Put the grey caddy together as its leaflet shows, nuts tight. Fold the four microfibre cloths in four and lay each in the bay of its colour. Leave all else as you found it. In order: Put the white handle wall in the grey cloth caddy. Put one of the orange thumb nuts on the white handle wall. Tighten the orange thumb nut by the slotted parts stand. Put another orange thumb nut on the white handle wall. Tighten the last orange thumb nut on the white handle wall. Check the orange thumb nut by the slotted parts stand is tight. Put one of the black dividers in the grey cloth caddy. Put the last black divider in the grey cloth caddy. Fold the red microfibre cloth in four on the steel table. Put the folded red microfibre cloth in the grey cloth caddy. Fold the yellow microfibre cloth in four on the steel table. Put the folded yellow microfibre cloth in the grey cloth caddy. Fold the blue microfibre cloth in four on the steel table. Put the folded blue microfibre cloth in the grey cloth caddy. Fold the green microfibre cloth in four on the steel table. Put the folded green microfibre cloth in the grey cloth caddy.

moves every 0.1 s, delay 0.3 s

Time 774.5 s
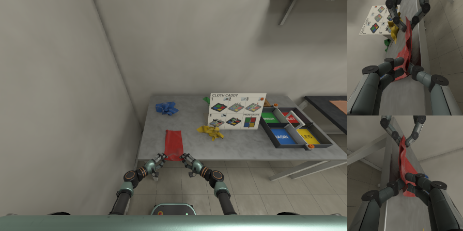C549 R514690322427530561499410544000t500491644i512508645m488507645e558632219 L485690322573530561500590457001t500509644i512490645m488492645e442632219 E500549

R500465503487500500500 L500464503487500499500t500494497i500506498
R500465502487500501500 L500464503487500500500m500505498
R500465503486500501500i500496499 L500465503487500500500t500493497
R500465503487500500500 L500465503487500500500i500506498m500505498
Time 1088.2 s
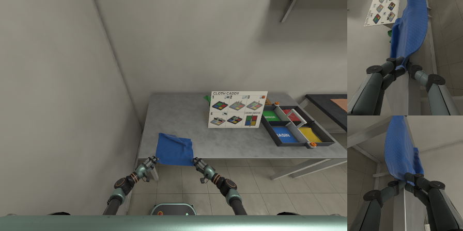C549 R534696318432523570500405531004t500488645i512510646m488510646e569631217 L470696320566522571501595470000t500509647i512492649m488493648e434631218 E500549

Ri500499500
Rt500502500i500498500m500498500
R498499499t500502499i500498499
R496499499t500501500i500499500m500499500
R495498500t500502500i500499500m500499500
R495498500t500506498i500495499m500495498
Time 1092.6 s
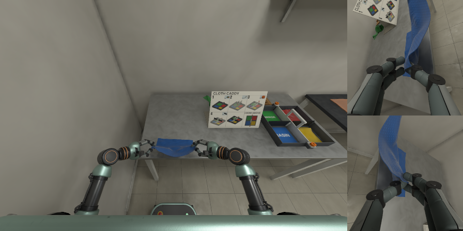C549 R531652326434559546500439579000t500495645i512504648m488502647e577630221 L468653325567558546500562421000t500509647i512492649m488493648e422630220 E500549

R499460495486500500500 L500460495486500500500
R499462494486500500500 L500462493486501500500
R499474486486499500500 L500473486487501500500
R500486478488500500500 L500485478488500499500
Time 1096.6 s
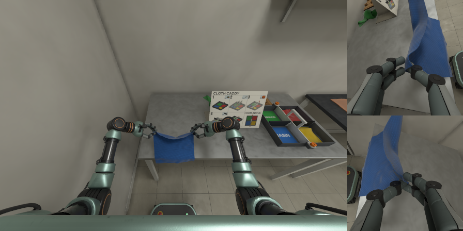C549 R531658354433568529499460592000t500496645i512504648m488502646e570628258 L467658354567568530501540408000t500509647i512492649m488493648e429628257 E500549

R500513530506501500500 L500512529506499501500
R500510525505501499500 L500510525505500501500
R500507518 L499507519504500500500
R500503509502500499500 L500503509
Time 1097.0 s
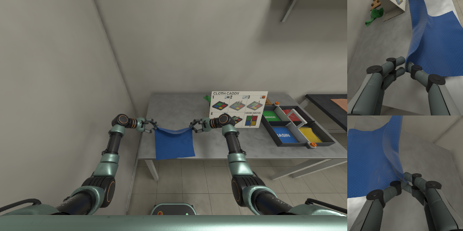C549 R531663367432565534499453588000t500496645i512504648m488502646e568624267 L467663367567565535501547412000t500509647i512492649m488493648e431625267 E500549

L500500502
R500499498
L500499498
hold
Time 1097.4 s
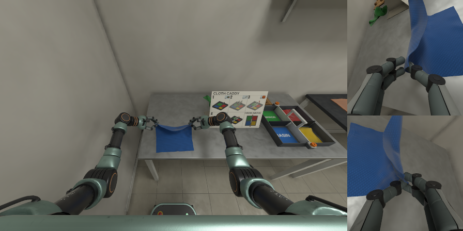C549 R531666373433565536499450587000t500496645i512504648m488502646e567622271 L467665373567564537500550414000t500509647i512492649m488493648e432623271 E500549

hold
hold
hold
hold
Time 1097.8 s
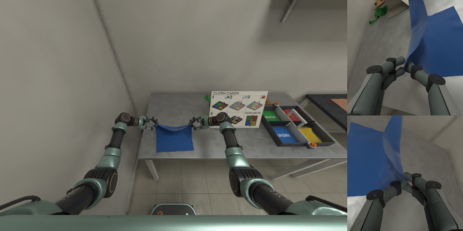C549 R531666373433565536499450587000t500496645i512504648m488502646e567622272 L467665373567564538501550414000t500509647i512492649m488493648e432623271 E500549

hold
R500499499
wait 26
R501503496503500501500 L500503493503500501500
R501507493505500501500 L501508488505500501500
R502511490507500500500 L502512482507499500500
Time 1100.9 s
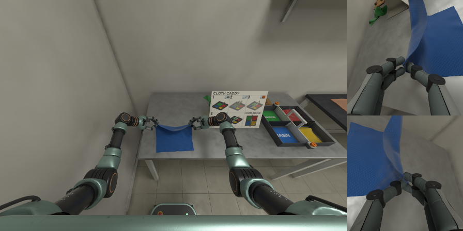C549 R531666373433565536499450587000t500496645i512504648m488502646e567622272 L467665373567564538501550414000t500509647i512492649m488493648e432623271 E500549

R502512489509501500500 L502513479508499500500
R503515486509501500500 L502516477509500500500
R503514483508500501500 L502514478509500500500
R502514481508500501500 L502515477508500500500
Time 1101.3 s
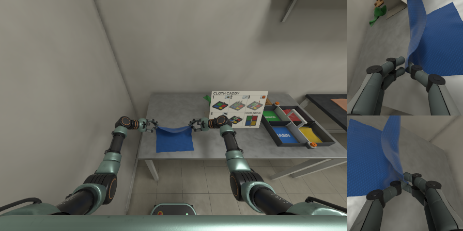C549 R532669370433562541499444583000t500496645i512504648m488502646e568625265 L468669368566561543501556417000t500509647i512492649m488493648e432627261 E500549

R502514478508500500500 L502514477507500500500
R502514477507500500500 L502514477507500500500
R502514477507500500500 L502514477507500500500
R502515477508500500500 L502515477508500500500
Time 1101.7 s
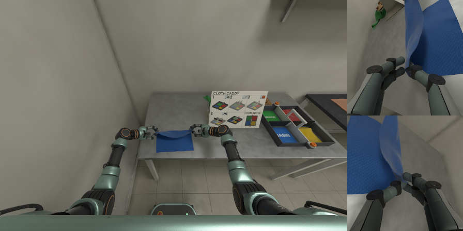C549 R533676364433556548500435576000t500496645i512503647m488502646e569629256 L468676359566556549500566425000t500509647i512492649m488493648e432631250 E500549

R502516477509500500500 L502515478509500500500
R502515478509500500500 L502516478509500500500
R502515478509500500500 L502516478508500500500
R501515477509500500500 L501515477508500500500
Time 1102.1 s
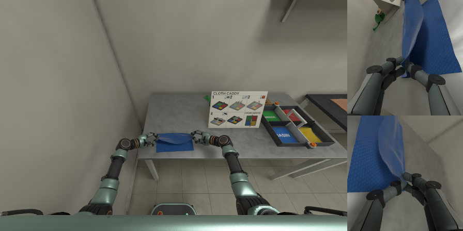C549 R534681356433551553500428569000t500496645i512503647m488502646e570631248 L469681352566552554500572431000t500509647i512491649m488493648e433632242 E500549

R501514478508500500500 L500513478509500500500
R500512480507500500500 L500511480508500500500
R500508485506500500500 L500508485506500500500
R499504492 L500504492
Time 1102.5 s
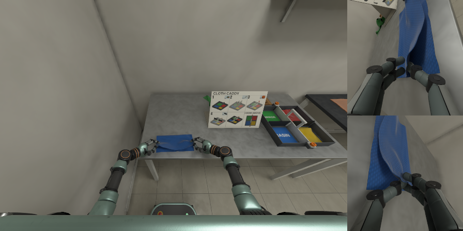C549 R534688346433544560500419559000t500496645i512503647m488502646e570632237 L470688342566544561500581441000t500509647i512491649m488493648e433633231 E500549

hold
hold
R500499499
hold
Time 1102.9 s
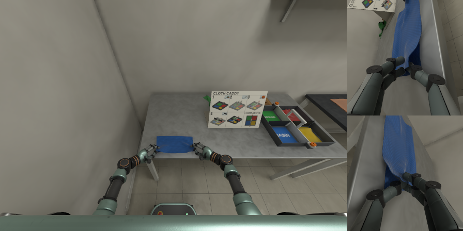C549 R534691342433540563500415553000t500496645i512503647m488502646e570632234 L470691337566540564500585447000t500509647i512491649m488493648e433633229 E500549

hold
hold
hold
L500500500
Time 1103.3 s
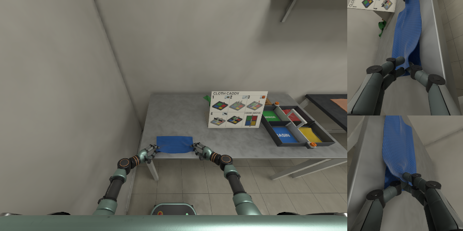C549 R534691342433540563500415553000t500496645i512503647m488502646e570632234 L470691337566540564500585447000t500509647i512491649m488493648e433633228 E500549

hold
hold
hold
hold
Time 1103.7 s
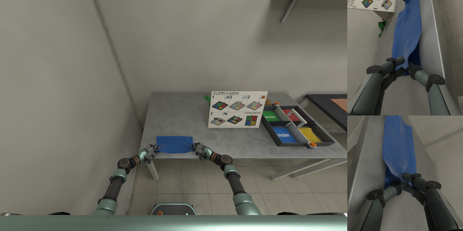C549 R534691342433540563500415553000t500496645i512503647m488502646e570632234 L470691337566540564500585447000t500509647i512491649m488493648e433633229 E500549

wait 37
R500499500 L500498500499500500500
R500498500499500500500t500513493i500488494m500490495 L500497500t500482491i500516492m500513494
R500497501498500500500t500502497i500499497m500501498 L500497501498500500500t500493496i500506496m500503497
R500497501498500500500t500498500i500502499m500503500 L500497500498500500500t500498498i500502498m500500499
R500497501498500501500t500488500i500513499m500513500 L500497501498501500500t500509499i500493498m500491499
R500497500498500500500t500486501i500514500m500515501 L500498500498501500500t500510499i500491498m500491499
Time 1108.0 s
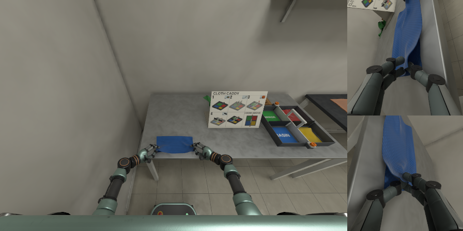C549 R534691342433540562500416554000t500495645i512503647m488502646e570632234 L470691338566540563500584446000t500509647i512491649m488493648e433633229 E500549

Rt500488500m500513500
Rt500496500i500505500m500505500 L500498500499500500500t500503500i500496500m500496500
Ri500500501 Lm500499500
Ri500499500 Lt500499500
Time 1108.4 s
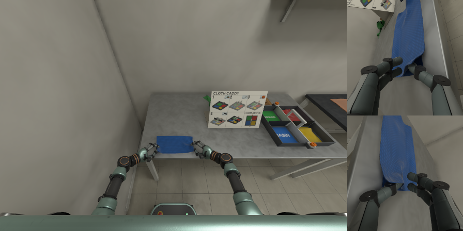C549 R534690343433542561500418557016t500483645i512516646m488516646e570632234 L470690338567542561500582443016t500517645i512484646m488484646e433633230 E500549

Rt500501500i500499500m500499500 Li500501500m500501500
hold
R500499500
hold
R500499500
hold
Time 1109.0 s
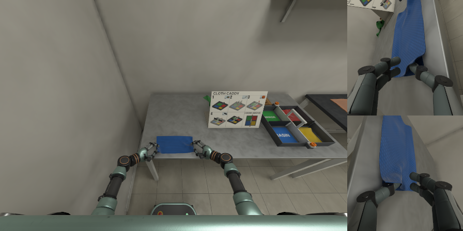C549 R534690343433542561500418557017t500483645i512516647m488517646e570632235 L470690338567543561500582443016t500517645i512484646m488484646e433633230 E500549

hold
R506498495497500500500t500498500i500502500m500502500 L493499494497500500500t500502500i500498500m500498500
R513496490493500500500 L486497489494500500500
R516492488491500500500 L483493487491499500500
R514488489489500499500 L485489489490499500500
R511484494488501499500 L489484494489499501500
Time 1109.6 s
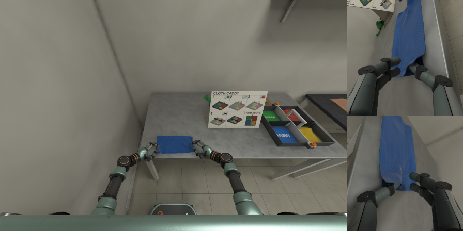C549 R536690342433544560500419559018t500482645i512517647m488517646e572632233 L468690337566545560500580440018t500518645i512483646m488484646e431632228 E500549

R507481498489501499500 L493482498489499501500
R504483500491501499500 L496484500491499501500
R503487500493501499500 L497487500493499501500
R501492499496501499500 L499492499
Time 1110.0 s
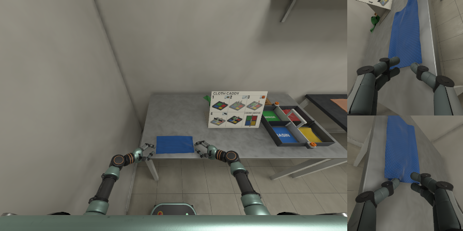C549 R541685339434553553500429571020t500481645i512518647m488518646e577631232 L463685334565553554500571429020t500519646i512482646m488482646e426632226 E500549

L500496499498500500500
hold
L500499499
hold
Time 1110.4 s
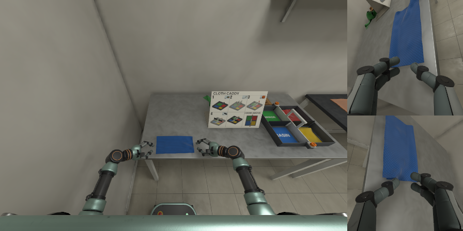C549 R542681338435559549500436577020t500481645i512518647m488518646e578631232 L462681334564558550500565424020t500519646i512482646m488482646e425631226 E500549

hold
R495500501498500500500t500494500i500506500m500506500 L504500506499500500500t500506500i500494500m500494500
R489501503495500499500 L509501513496500499500
R483502505493500499500 L513501520494500499500
